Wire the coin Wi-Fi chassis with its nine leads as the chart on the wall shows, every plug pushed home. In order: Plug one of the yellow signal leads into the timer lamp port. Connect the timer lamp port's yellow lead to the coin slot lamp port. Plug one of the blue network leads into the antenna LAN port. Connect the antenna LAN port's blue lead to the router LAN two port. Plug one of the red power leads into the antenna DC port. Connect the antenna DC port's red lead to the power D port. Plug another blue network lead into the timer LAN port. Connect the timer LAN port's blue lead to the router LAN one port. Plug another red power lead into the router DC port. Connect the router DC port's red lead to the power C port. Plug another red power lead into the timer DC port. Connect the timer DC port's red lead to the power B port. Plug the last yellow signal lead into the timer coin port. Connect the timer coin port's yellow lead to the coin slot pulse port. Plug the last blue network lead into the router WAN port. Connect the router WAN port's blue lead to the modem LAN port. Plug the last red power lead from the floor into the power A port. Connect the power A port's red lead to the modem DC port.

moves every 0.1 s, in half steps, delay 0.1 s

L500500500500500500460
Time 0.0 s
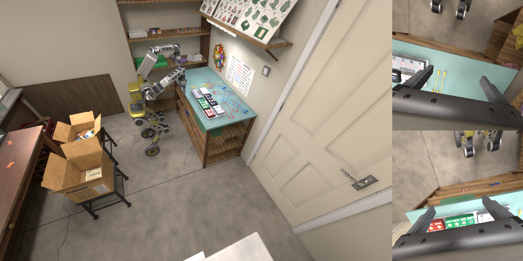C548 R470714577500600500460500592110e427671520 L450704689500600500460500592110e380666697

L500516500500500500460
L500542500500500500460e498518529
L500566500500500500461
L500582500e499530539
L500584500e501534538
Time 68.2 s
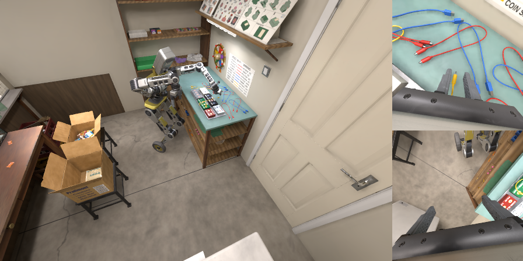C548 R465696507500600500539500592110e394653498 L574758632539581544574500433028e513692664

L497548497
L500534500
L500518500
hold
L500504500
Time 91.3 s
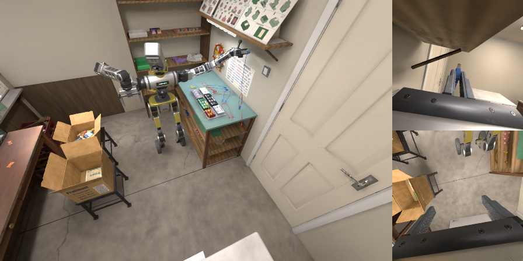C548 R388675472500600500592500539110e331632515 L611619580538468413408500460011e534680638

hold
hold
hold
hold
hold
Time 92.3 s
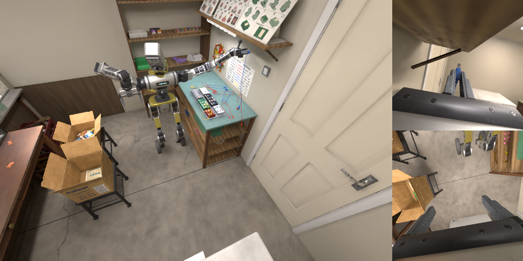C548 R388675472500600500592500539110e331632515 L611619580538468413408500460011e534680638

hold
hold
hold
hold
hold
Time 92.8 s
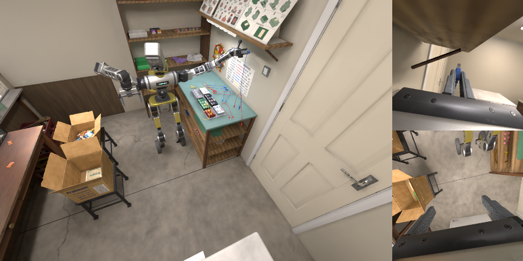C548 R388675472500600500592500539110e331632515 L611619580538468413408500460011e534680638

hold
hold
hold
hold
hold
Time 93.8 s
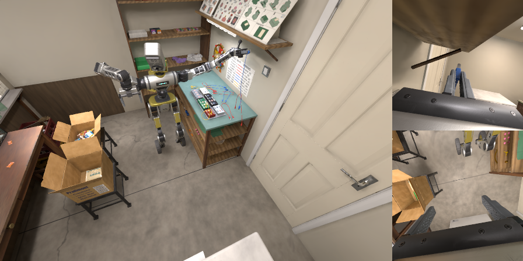C548 R388675472500600500592500539110e331632515 L611619580538468413408500460011e534680638

hold
hold
hold
hold
hold
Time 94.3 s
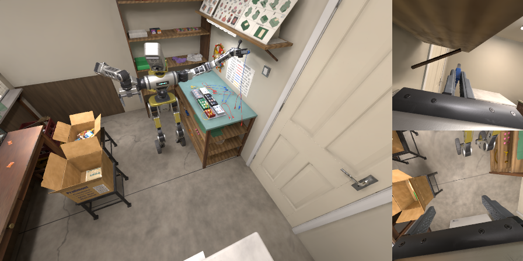C548 R388675472500600500592500539110e331632515 L611619580538468413408500460011e534680638

hold
hold
hold
hold
hold
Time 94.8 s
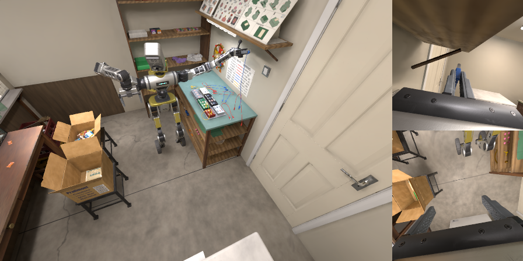C548 R388675472500600500592500539110e331632515 L611619580538468413408500460011e534680638

hold
hold
hold
hold
hold
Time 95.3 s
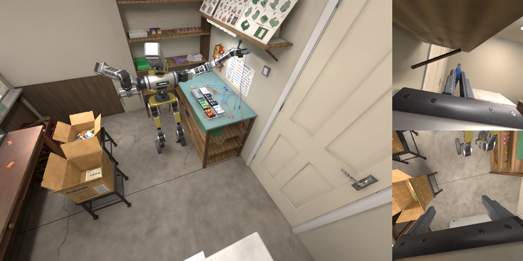C548 R388675472500600500592500539110e331632515 L611619580538468413408500460011e534680638

hold
hold
hold
hold
hold
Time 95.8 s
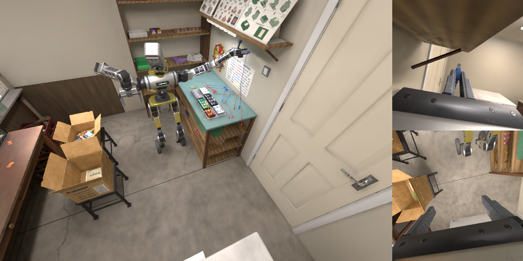C548 R388675472500600500592500539110e331632515 L611619580538468413408500460011e534680638

hold
hold
L499498520500498500500
L500500540500494500500
L499500556500488500500
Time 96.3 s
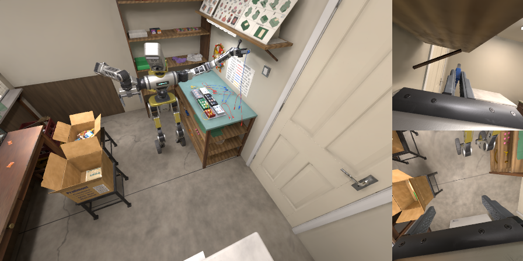C548 R388676472500600500592500539110e331632515 L611618583539468414409500459011e534680638

L500500564500486500500
L500500570500486500500
L499500573500486500500
L499500573500484500500
L499500573500484500500
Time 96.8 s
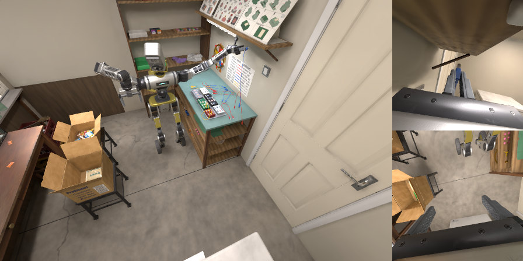C548 R388675472500600500592500539110e331632515 L611619604552468421416500445011e526681647

L499500573500486500500
L501500572500486500500
L500498568500486500500e487502511
L499500560500488500500
L500500551498490501500
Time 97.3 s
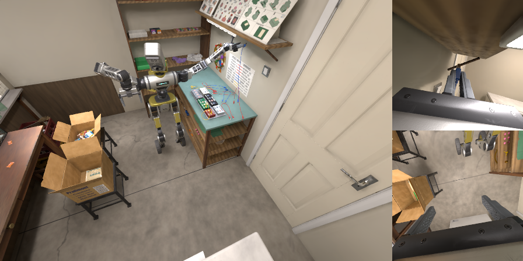C548 R388676472500600500592500539110e331632515 L611618621561468427423500436011e522681651

L501500538500492500500
L501500521500494500500
hold
hold
hold
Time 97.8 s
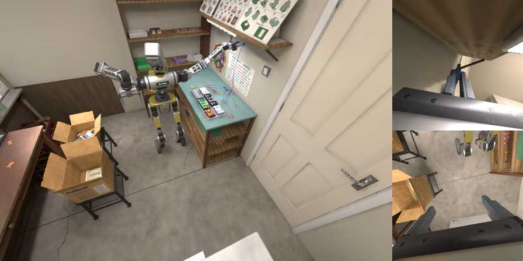C548 R388675472500600500592500539110e331632515 L612619628565468431427500432011e520680653

hold
hold
hold
hold
hold
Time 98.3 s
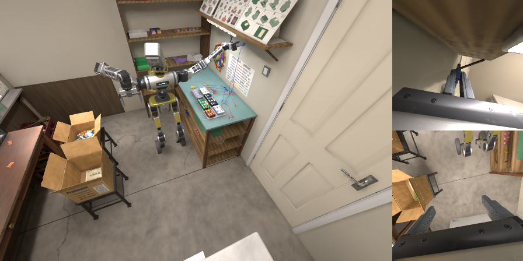C548 R388675472500600500592500539110e331632515 L612619628565468431427500432011e520680653

hold
hold
hold
hold
hold
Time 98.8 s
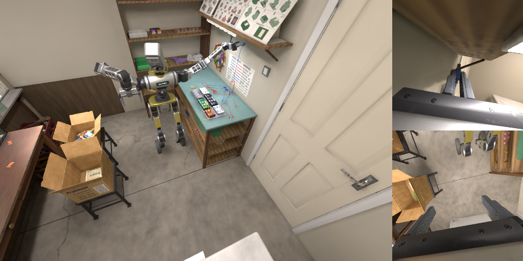C548 R388675472500600500592500539110e331632515 L612619628565468431427500432011e520680653

hold
hold
hold
hold
hold
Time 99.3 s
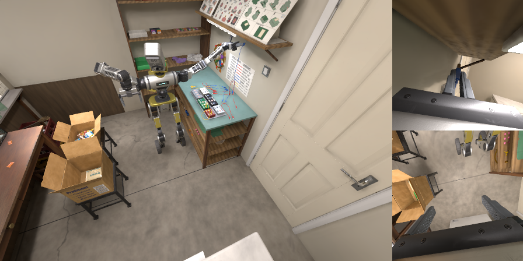C548 R388675472500600500592500539110e331632515 L612619628565468431427500432011e520680653

hold
hold
hold
hold
hold
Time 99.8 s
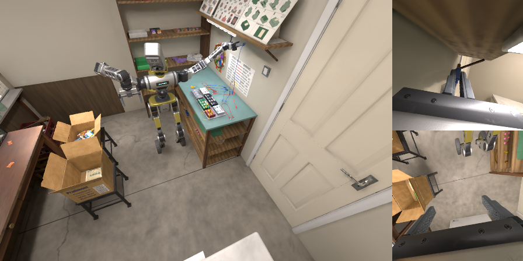C548 R388675472500600500592500539110e331632515 L612619628565468431427500432011e520680653

hold
L508500482500504500500
L518500463502508499500
L527500447502508499500
L532500441501506502500
L533500439501506502500
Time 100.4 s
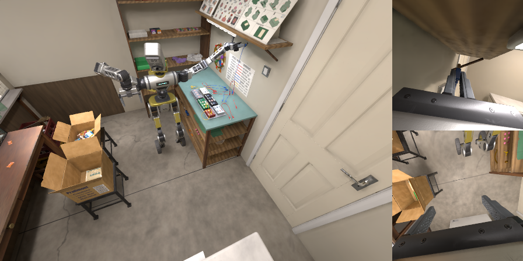C548 R388675472500600500592500539110e331632515 L615619621561468428424500435011e524679649

L532502437503506501500
L533502434503506501500
L534504436503508503500
L532506441503506503500
L530510444505506502500
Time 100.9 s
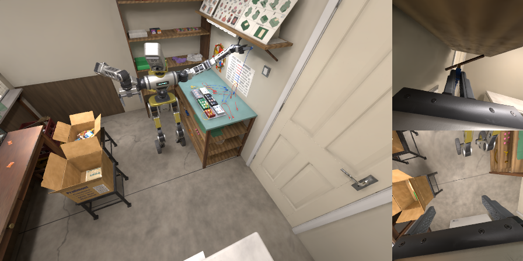C548 R388675472500600500592500539110e331632515 L625620602557472423419500441011e535674636

L525514452506506504500
L523522457507504506500
L518522463508504505500
L516534468514502508500
L512554474520502514500
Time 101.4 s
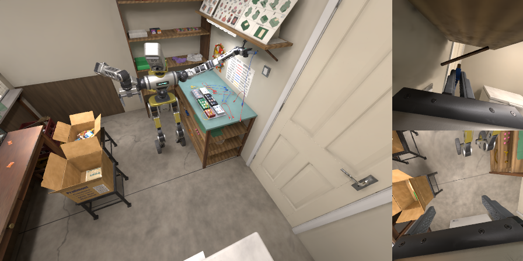C548 R388675472500600500592500539110e331632515 L631624590554478419417500445011e538670629

L504568482525502516500
L494572489528500517500
L485568493526500518500
L476568494526500518500
L472572493528500517500
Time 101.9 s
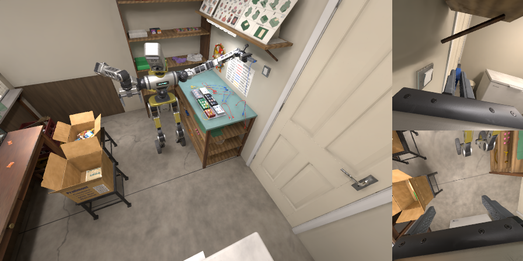C548 R388675472500600500592500539110e331632515 L631641586555505416416500445011e537672632

L466574495528500517500
L462572495525502516500
L462568495523502517500
L464560494523500515500
L471550496519500512500
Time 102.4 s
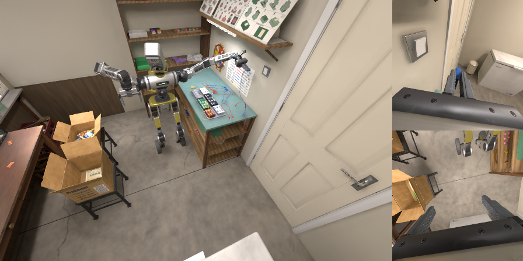C548 R388675472500600500592500539110e331632515 L622661584552533421416500445011e529671643

L478536498514500510500
L487520499
L496506500
L500500500500502500500
hold
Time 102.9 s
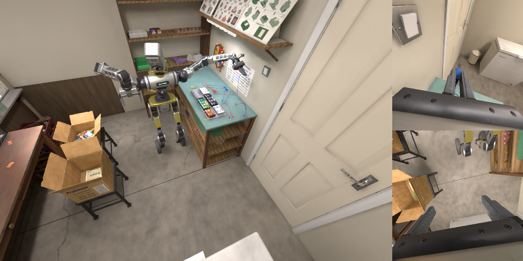C548 R388675472500600500592500539110e331632515 L617669583549545425416500445011e525668646

hold
hold
L500500500
hold
hold
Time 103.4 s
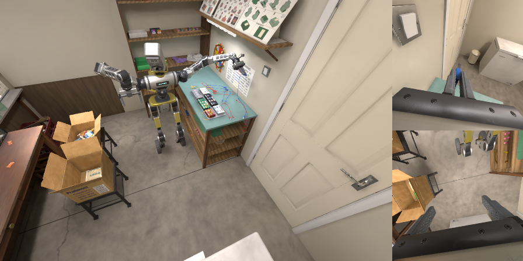C548 R388675472500600500592500539110e331632515 L617669583549545425416500446011e525669646

hold
hold
hold
hold
hold
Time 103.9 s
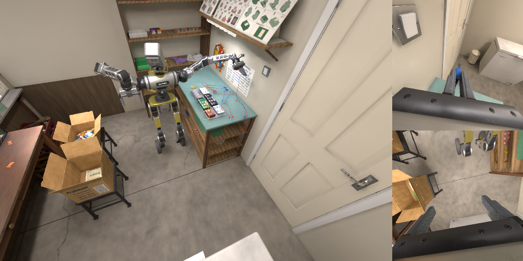C548 R388675472500600500592500539110e331632515 L617669583549545425416500446011e525669646

hold
hold
hold
hold
hold
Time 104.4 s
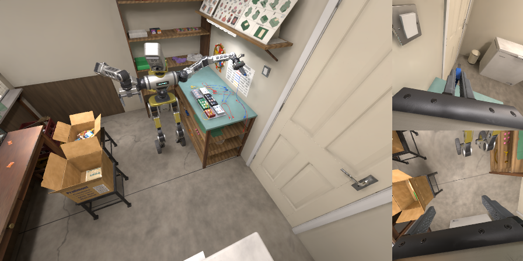C548 R388675472500600500592500539110e331632515 L617669583549545425416500446011e525669646

hold
hold
hold
hold
hold
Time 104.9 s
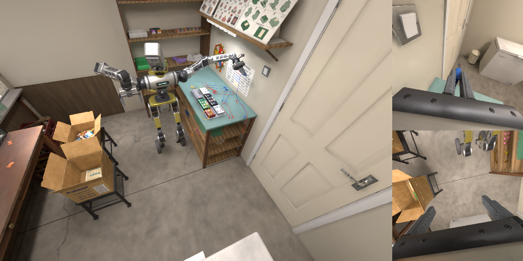C548 R388675472500600500592500539110e331632515 L617669583549545425416500446011e525669646

hold
hold
hold
hold
hold
